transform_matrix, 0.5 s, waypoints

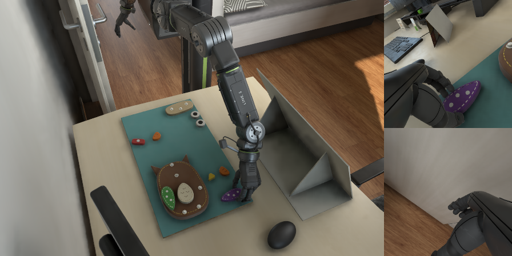R 160 -427 688, -28 2 -96, 96 -1 -28, 81, tips 13 -10 103, 18 89 104, 3 90 105, -11 90 102, -24 88 86. L 68 799 767, 24 -2 -97, -13 -99 -1, 34, tips 13 -15 105, 20 -62 106, 5 -61 105, -8 -34 55, -18 -33 50. Base. Camera 371 1176 1571, -25 -63 -74, -93 36 0
right matrix: 0.011 0.960 -0.278 0.160 1.000 -0.006 0.021 -0.427 0.019 -0.278 -0.960 0.688; gripper: 0.081; thumb: 0.013 -0.010 0.103; index: 0.018 0.089 0.104; middle: 0.003 0.090 0.105; ring: -0.011 0.090 0.102; little: -0.024 0.088 0.086
left matrix: 0.963 -0.127 0.238 0.068 -0.125 -0.992 -0.020 0.799 0.239 -0.010 -0.971 0.767; gripper: 0.034; thumb: 0.013 -0.015 0.105; index: 0.020 -0.062 0.106; middle: 0.005 -0.061 0.105; ring: -0.008 -0.034 0.055; little: -0.018 -0.033 0.050
base: 0.000 0.000 0.000

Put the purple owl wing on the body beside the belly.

right matrix: 0.011 0.960 -0.279 0.160 1.000 -0.006 0.020 -0.427 0.018 -0.279 -0.960 0.688
left matrix: 0.963 -0.127 0.238 0.068 -0.125 -0.992 -0.022 0.799 0.239 -0.009 -0.971 0.765; gripper: 0.014; thumb: 0.013 -0.028 0.102; index: 0.019 -0.051 0.103; middle: 0.005 -0.054 0.103; ring: -0.008 -0.034 0.052; little: -0.017 -0.033 0.047
